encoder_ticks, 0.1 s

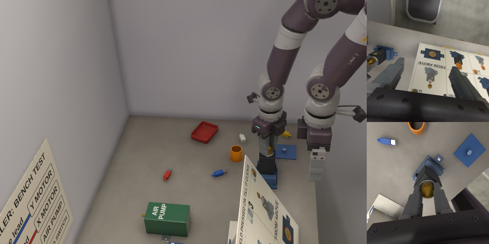R joints -9 46 24 95 1 16 -130, 439 -130 130, 0 0 -100, -67 -74 0, 26. L joints -18 9 22 122 0 27 18, 336 99 298, 0 0 -100, 0 100 0, 94. Torso joints 908. Base. Camera 459 957 1088, 16 -77 -62, -99 -15 -7
1949,2570,2317,3123,2059,2230,567,26,1842,2146,2299,3440,2048,2356,2254,94,908,0,0,2048

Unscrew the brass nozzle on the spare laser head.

1950,2569,2319,3120,2056,2234,268,0,1842,2146,2299,3439,2048,2356,2254,94,908,0,0,2048
